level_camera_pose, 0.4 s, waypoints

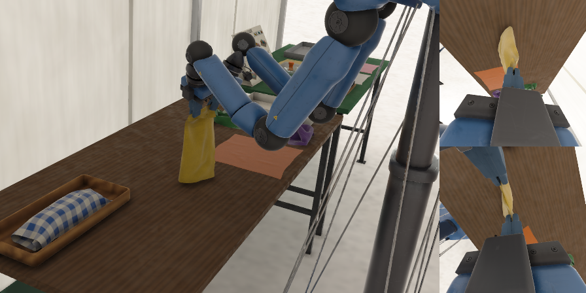R 18 559 1627, -38 92 -9, -72 -23 65, 3. L -36 558 1555, -2 92 38, -72 -28 64, 2. Base. Camera 1632, 3 40 92, 100 -7 0
R505640657462592491428477565003 L491639639498592538428472564002 B500500500

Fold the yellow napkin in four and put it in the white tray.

R510631661450586491422459547005 L501631641488588547418465545000
